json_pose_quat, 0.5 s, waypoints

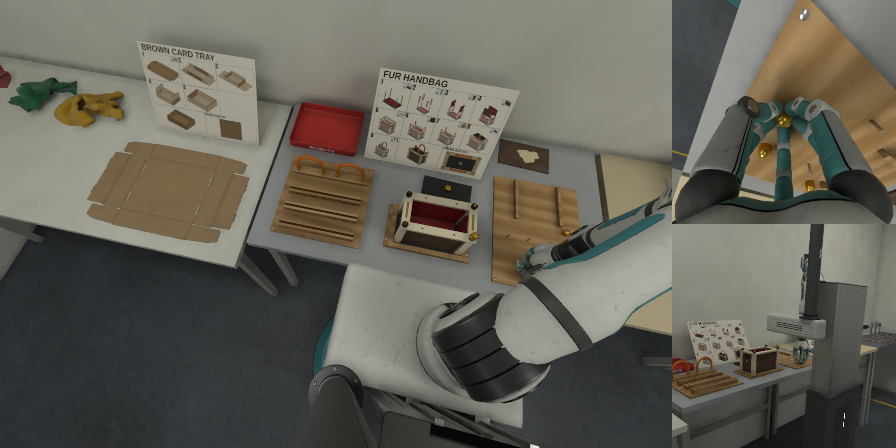R 370 -319 16, 0 0 -100, 95 -31 0, 20, tips 0 -16 147, 15 -4 148, 11 14 148, -11 15 147, -17 -5 147. Base. Camera -2 198 938, 38 9 -92, 24 -97 0
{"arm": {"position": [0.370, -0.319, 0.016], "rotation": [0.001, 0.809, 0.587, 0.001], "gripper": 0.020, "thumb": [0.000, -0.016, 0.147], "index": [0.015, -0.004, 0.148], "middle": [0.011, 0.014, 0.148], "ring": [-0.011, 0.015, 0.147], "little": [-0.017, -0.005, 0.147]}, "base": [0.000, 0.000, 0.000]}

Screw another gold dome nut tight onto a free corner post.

{"arm": {"position": [0.370, -0.319, 0.015], "gripper": 0.000, "thumb": [0.000, 0.003, 0.135], "index": [-0.012, 0.004, 0.129], "middle": [-0.006, -0.008, 0.129], "ring": [0.005, -0.007, 0.129], "little": [0.007, 0.002, 0.130]}}
